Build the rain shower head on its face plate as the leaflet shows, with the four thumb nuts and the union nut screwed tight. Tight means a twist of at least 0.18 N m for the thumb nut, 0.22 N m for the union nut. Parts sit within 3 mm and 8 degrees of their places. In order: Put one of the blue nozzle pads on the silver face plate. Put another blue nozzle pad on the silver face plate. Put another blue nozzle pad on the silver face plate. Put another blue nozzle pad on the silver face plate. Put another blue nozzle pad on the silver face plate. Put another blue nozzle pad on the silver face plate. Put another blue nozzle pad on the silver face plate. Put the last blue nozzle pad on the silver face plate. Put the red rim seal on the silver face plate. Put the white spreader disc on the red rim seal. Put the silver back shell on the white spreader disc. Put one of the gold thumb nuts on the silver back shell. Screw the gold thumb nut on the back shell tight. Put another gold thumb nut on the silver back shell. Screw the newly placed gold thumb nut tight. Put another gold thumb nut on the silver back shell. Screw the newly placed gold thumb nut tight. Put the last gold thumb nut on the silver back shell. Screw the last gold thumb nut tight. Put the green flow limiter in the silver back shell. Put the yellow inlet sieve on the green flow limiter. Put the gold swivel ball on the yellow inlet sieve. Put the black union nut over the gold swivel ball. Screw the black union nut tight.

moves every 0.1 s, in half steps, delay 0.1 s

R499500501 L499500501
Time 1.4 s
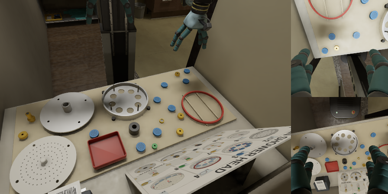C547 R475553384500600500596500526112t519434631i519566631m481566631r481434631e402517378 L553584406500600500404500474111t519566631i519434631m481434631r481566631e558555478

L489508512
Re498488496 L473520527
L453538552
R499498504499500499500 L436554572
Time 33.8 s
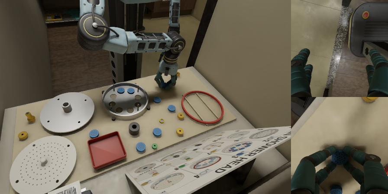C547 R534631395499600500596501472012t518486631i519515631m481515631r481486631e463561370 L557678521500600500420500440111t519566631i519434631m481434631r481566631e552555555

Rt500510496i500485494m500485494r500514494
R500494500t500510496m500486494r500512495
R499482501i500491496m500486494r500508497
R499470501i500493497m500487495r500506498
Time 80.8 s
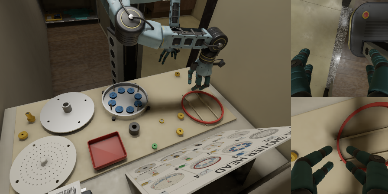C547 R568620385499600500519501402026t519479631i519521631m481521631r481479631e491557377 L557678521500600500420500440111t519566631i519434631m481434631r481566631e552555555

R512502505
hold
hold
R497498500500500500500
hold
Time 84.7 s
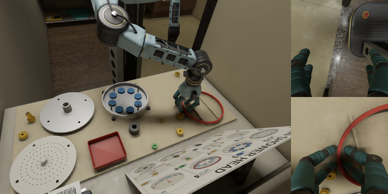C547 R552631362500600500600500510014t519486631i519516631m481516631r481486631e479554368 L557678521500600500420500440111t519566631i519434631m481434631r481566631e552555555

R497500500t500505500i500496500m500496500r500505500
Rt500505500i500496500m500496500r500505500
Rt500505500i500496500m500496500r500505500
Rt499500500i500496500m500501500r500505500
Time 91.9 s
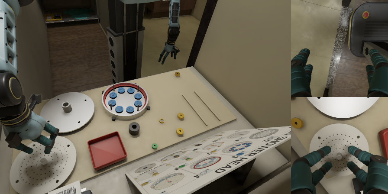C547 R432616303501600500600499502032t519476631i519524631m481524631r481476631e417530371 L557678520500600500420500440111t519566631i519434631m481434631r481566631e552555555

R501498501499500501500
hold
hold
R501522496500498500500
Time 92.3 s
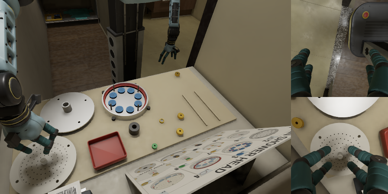C547 R432616302500600500600500502032t519476631i519524631m481524631r481476631e417530371 L557678520500600500420500440111t519566631i519434631m481434631r481566631e552555555

R504544490500494500500e530516484
R504556490e537524479
R504550493t500504500i500495500m500496500r500504500
R503536497
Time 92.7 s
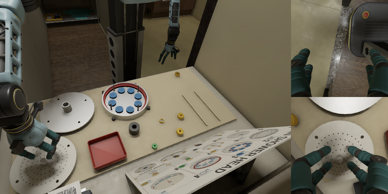C547 R432623301500600500600500504031t519476631i519524631m481524631r481476631e421533369 L557678520500600500420500440111t519566631i519434631m481434631r481566631e552555555

R501524501t500504500m500496500
R500514503t500504500i500496500m500496500r500504500
R500508503t500504500i500496500m500496500
Rt500504500i500496500m500496500r500504500
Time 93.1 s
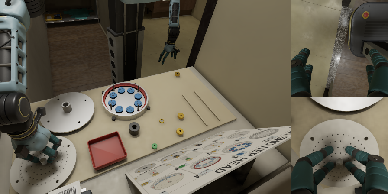C547 R432627301500600500600500504020t519482631i519518631m481519631r481481631e424536367 L557678520500600500420500440111t519566631i519434631m481434631r481566631e552555555

Rt500504500i500496500m500496500r500504500
Rt500504500i500496500m500496500
Rt500504500i500496500m500496500r500504500
Rt500504500i500496500m500496500r500499500
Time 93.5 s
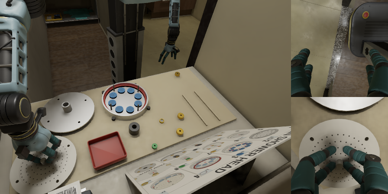C547 R433628301500600500600500504010t519487631i519514631m481515631r481484631e424536367 L557678520500600500420500440111t519566631i519434631m481434631r481566631e552555555

Rt500504500i500496500m500501500r500499500
Rt500504500i500496500
Rt500504500i500496500
Rt500504500i500496500
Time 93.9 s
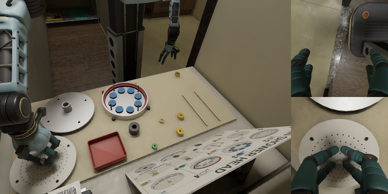C547 R433628301500600500600500504001t519492631i519509631m481515631r481483631e424536367 L557678520500600500420500440111t519566631i519434631m481434631r481566631e552555555

Rt500503500i500496500
Rt500503499i500494498m500493498r500507498
Rt500502500i500496500m500495500r500504500
Rt500501500i500498499m500499500r500500501
Rt500507497i500490495m500491497r500509497
Rt500513493i500481489m500482491r500518491
Rt500516491i500476486m500477488r500524488
hold
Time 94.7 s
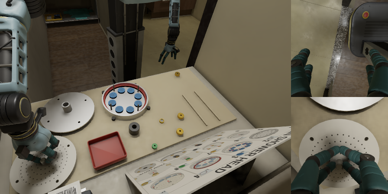C547 R433628301500600500600500504000t519495631i519506631m481513631r481486631e424536367 L557678520500600500420500440111t519566631i519434631m481434631r481566631e552555555

Rr500522489
Rt500514492
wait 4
R501496501
hold
hold
hold
R500486503
R503472505
R517454523
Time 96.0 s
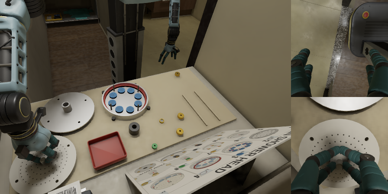C547 R433627301500600500600500504000t519496630i519506631m481512631r481486630e424536367 L557678520500600500420500440111t519566631i519434631m481434631r481566631e552555555

R535444548
R558452576
R577464600
R591474618
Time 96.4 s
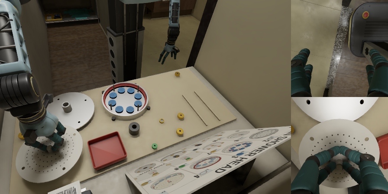C547 R439619309500600499600501504000t519496630i519506631m481512631r481486630e415529372 L557678520500600500420500440111t519566631i519434631m481434631r481566631e552555555

R597480626
R600486629
R600494632
R601498633
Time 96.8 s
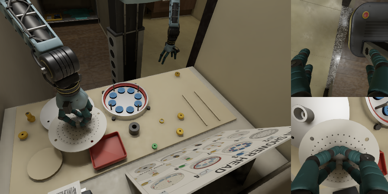C547 R456616330499600499600501504000t519496630i519506631m481512631r481486630e408525377 L557678521500600500420500440111t519566631i519434631m481434631r481566631e552555555

R601500633
R601500630503502500500
R600498629
R592498619
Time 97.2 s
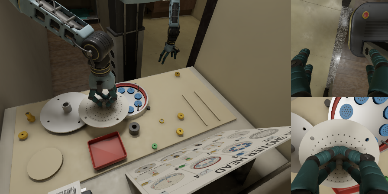C547 R473616352499600499600501504000t519496630i519506631m481512630r481486630e409526377 L557678521500600500420500440111t519566631i519434631m481434631r481566631e552555555

R581500607501500499500e542528468
R561502581
R543504557
R525504533
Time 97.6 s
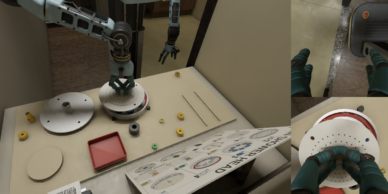C547 R487616369499600499600501503000t519496630i519506631m481512630r481486630e416531372 L557678521500600500420500440111t519566631i519434631m481434631r481566631e552555555

hold
hold
hold
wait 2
R500500500
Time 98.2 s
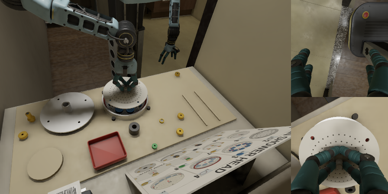C547 R489616372500600500600500504000t519496630i519506631m481512630r481486630e418532370 L557678521500600500420500440111t519566631i519434631m481434631r481566631e552555555

R499502499
hold
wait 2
R499504501500496500500
R499510501500492500500
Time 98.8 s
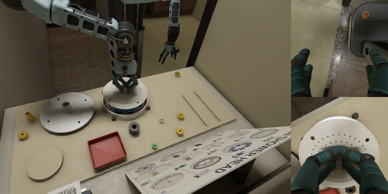C547 R489617372500600500600500504000t519496630i519506631m481512630r481486630e418532370 L557678521500600500420500440111t519566631i519434631m481434631r481566631e552555555

R499512501501492501500
R499512501
R501510501500498500500
R501510501
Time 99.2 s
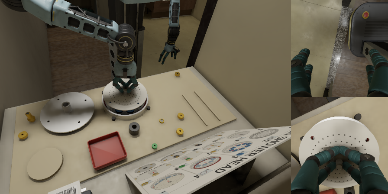C547 R488619372499600501600501507000t519496630i519506631m481512630r481486630e419533370 L557678521500600500420500440111t519566631i519434631m481434631r481566631e552555555

R500510500
R500510500
R500508500
hold
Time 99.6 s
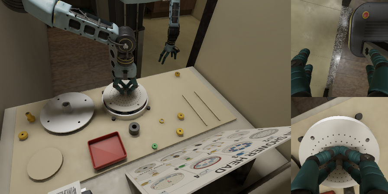C547 R488621372500600500600500508000t519496630i519506631m481512630r481486630e419534370 L557678521500600500420500440111t519566631i519434631m481434631r481566631e552555555

hold
hold
R499510501
R499522501
R499528501
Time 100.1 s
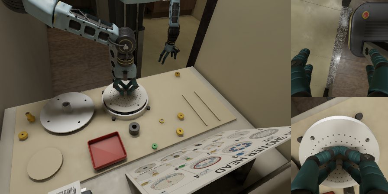C547 R488622372500600500600500508000t519496630i519506631m481512630r481486630e420534370 L557678521500600500420500440111t519566631i519434631m481434631r481566631e552555555

R500526500
R501518501
R501512501m500479489
R500506500t500507496i500486492m500486493r500515493
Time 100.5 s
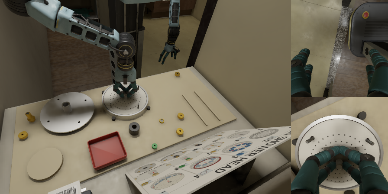C547 R488626372500600500600500508000t519496630i519506631m481512630r481486630e421536369 L557678521500600500420500440111t519566631i519434631m481434631r481566631e552555555

R500504500t500493500i500503498m500499498r500502498
Rt500484501i500515500m500508500r500493500
Rt500485501i500516501m500509501r500492501
Rm500509501r500492501
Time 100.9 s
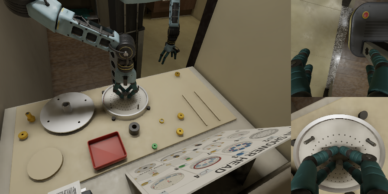C547 R488627372500600500600500508005t519488630i519509630m481515630r481484630e421537369 L557678521500600500420500440111t519566631i519434631m481434631r481566631e552555555

Rt500496500m500505501r500496501
Rm500501500r500499500
R500498500t500498500i500503500m500501500r500499500
R500486500i500502500
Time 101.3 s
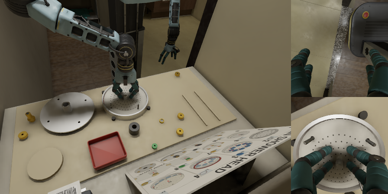C547 R488627372500600500600500508027t519478631i519522631m481522631r481478631e421537369 L557678521500600500420500440111t519566631i519434631m481434631r481566631e552555555

R500472500t500497500i500503500m500503500r500497500
R499450501
R499434501
R500436503
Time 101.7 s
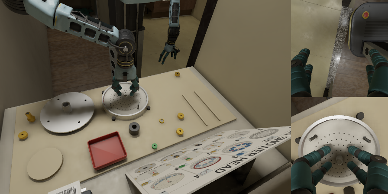C547 R488622372500600500600500508033t519475631i519525631m481525631r481475631e420535370 L557678521500600500420500440111t519566631i519434631m481434631r481566631e552555555

R499452501500500500500
R500472500
R500488500
hold
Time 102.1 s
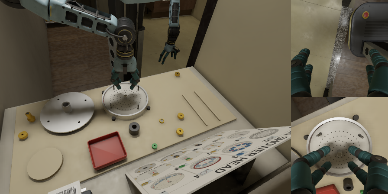C547 R488614372500600500600500508034t519475631i519525631m481525631r481475631e417532371 L557678521500600500420500440111t519566631i519434631m481434631r481566631e552555555

hold
B500500499
B502500489
B504500472
B507499455
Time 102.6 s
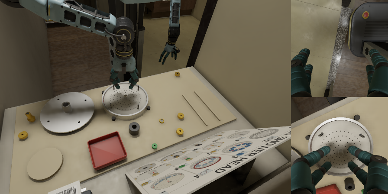C547 R486613372500600500600500505034t519475631i519525631m481525631r481475631e416532371 L558678519500600500419500442111t519566631i519434631m481434631r481566631e553555554

B509499445
B509499445
B507499453
B505499469
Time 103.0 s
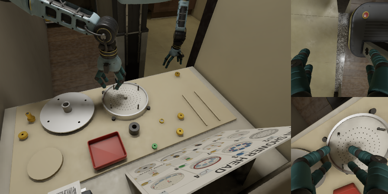C547 R473614371500600500600500490034t519475631i519525631m481525631r481475631e404532381 L566678505500600500411500455111t519566631i519434631m481434631r481566631e566555542

hold
hold
hold
hold
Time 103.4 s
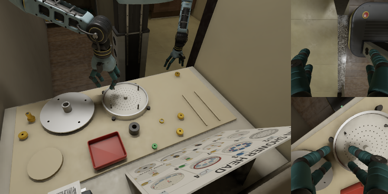C547 R469614371500600500599500486034t519475631i519525631m481525631r481475631e399532385 L567678502500600500409500458111t519566631i519434631m481434631r481566631e570555536

hold
R475498486500496500500t500498500i500502500m500502500r500498500
R449498470500492500500t500494500i500506500m500506500r500494500
R411496450500488500500
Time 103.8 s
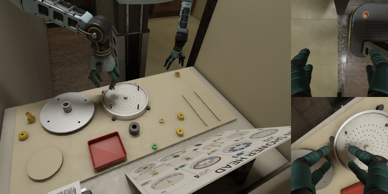C547 R467613370500600500599500488036t519474631i519526631m481526631r481474631e399531386 L567678502500600500409500458111t519566631i519434631m481434631r481566631e570555536

R383496436500484500500
R364496424500482500500
R364496424500482500500
R392496438499486501500
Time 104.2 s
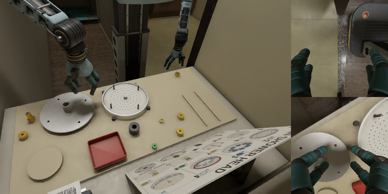C547 R447613359500600501600500497045t519469631i519530631m481531631r481469631e391524395 L567678502500600500409500458111t519566631i519434631m481434631r481566631e570555536

R425496458499490501500
R462498480
hold
hold
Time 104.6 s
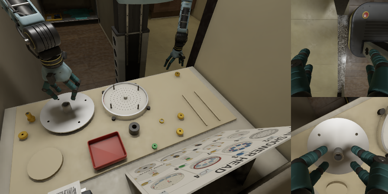C547 R434613352500600501600500503045t519469631i519531631m481531631r481469631e388520400 L567678502500600500409500458111t519566631i519434631m481434631r481566631e570555537

hold
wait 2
R501520499
R500538497
R499550499
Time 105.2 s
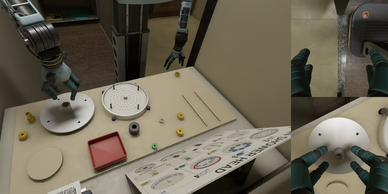C547 R434613352500600500600500503045t519469631i519531631m481531631r481469631e389521400 L567678502500600500409500458111t519566631i519434631m481434631r481566631e570555536

R499546499t500505500i500495500m500495500r500505500
R500534500t500506499i500491499m500491499r500509499
R501522501t500504500i500496500m500496500r500504500
R501512501t500512500i500488500m500488500r500512500
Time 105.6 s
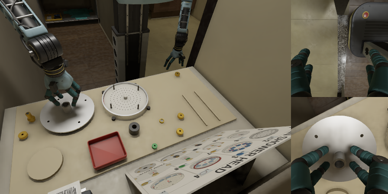C547 R434621352500600501600500503038t519473631i519527631m481527631r481473631e390523397 L567678502500600500409500458111t519566631i519434631m481434631r481566631e570555536

R500506500i500489500m500489500r500511500
R500502500t500503499i500495499m500495499r500505499
Rt500505497i500488495m500487495r500514495
Rt500511494i500479489m500475488r500526488
